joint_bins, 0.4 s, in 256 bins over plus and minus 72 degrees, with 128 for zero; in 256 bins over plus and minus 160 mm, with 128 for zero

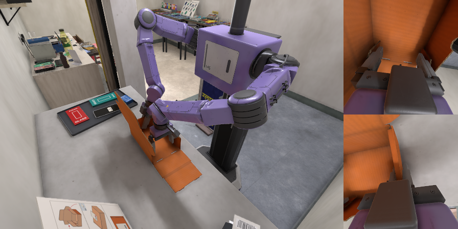R joints 117 18 28 117 -120 -43 129, 479 -142 826, 44 1 -90, 4 -100 0, 13. L joints 91 21 66 94 -69 -78 8, 466 44 838, 0 1 -100, -100 -6 0, 94. Torso joints 777. Base. Camera 724 529 1465, -42 -66 -63, -84 54 0

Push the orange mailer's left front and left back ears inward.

126 128 128 127 126 128 129 29 129 146 126 138 123 129 121 255 133 128 128 128
